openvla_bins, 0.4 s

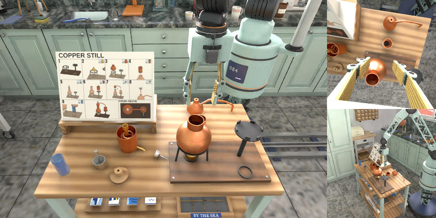R 139 -40 730, 1 77 64, 100 -1 1, 82. Base. Camera 702, 0 -76 -65

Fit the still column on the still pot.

143 142 200 128 127 129 119 128 128 128
